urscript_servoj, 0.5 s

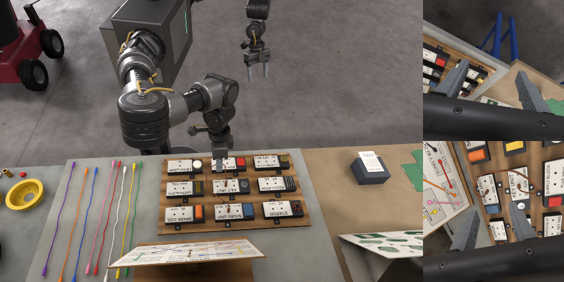R joints 126 63 -130 134 -81 1 140, 374 -441 298, 4 -15 -99, -26 95 -16, 44. L joints 106 22 -111 123 -56 -10 134, 462 75 281, 20 -28 -94, 82 58 0, 70. Torso joints 905. Base. Camera 446 -915 1032, -12 60 -79, 98 20 0
servoj([2.2041, 1.0969, -2.2707, 2.3333, -1.4172, 0.0170, 2.4474]) # right
rq_move(152) # right
servoj([1.8460, 0.3805, -1.9293, 2.1548, -0.9737, -0.1689, 2.3465]) # left
rq_move(94) # left
set_torso([0.905])
set_base([0.000, 0.000, 0.0000])

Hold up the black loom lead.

servoj([2.2060, 1.0996, -2.2708, 2.3360, -1.4182, 0.0163, 2.4471]) # right
servoj([1.8473, 0.3790, -1.9290, 2.1576, -0.9750, -0.1699, 2.3506]) # left
rq_move(95) # left
set_base([0.091, 0.000, -0.0010])
